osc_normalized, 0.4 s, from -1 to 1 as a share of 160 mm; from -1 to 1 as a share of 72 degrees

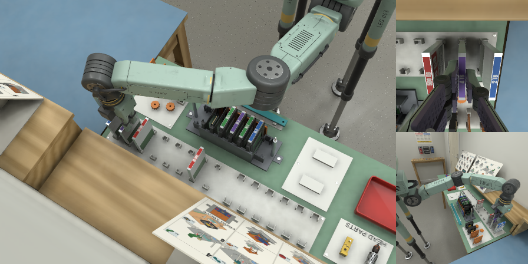R 694 -410 104, 0 0 -100, -15 -99 0, 9. Base. Camera 1029 35 1146, -33 -22 -92, -39 92 -9

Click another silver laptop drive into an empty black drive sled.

[-0.001, 0.000, 0.048, 0.000, 0.000, 0.000, 1.00, 0.000, 0.000, 0.000]
